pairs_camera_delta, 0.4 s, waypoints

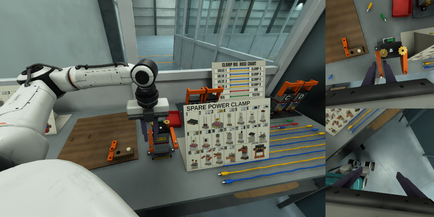R 363 241 31, 0 81 59, 81 35 -48, 128. L -48 114 458, -1 81 59, 99 -8 11, 26. Base. Head 36 36. Camera 540, 0 -81 -59

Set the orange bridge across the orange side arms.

R: position x=+0 y=+0 z=+0 | L: position x=-2 y=-14 z=-8 rotation rx=+0.0 ry=+0.3 rz=-0.4 | base forward=+0 left=+0 turn_left=+0.0 | head pan=+0.0 tilt=+0.1
